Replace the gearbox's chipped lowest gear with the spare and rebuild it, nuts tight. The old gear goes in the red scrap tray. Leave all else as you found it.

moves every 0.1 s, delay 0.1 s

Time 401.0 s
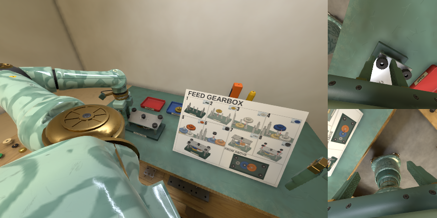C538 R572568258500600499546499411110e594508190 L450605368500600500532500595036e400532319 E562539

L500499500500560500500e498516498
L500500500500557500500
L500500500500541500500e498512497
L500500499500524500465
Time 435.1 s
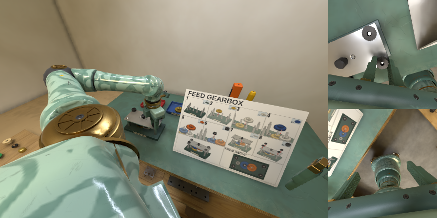C538 R572568258500600499546499411110e594508190 L488605351500600500563500422026e417537340 E562539

L500498499500442499500
L500497499500441499500e501496500
L500497499500441499500
L500497499500441499500e501497500
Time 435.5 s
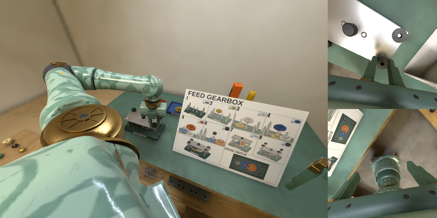C538 R572568258500600499546499411110e594508190 L488605351500600500600500499026e417536341 E562539

L500497499500441500500
L500497499500442500500e499497500
L499497499500442499500
L499497499501441499500e500497499
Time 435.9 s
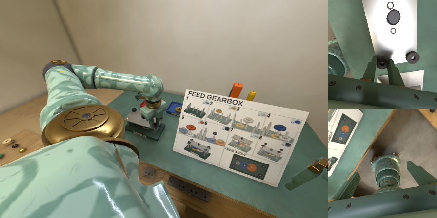C538 R572568258500600499546499411110e594508190 L488605351500600500564500576026e418535341 E562539

L499497499501441500500
L499497499500442500500
L499497499500441500500e501499500
L499497499500441500500
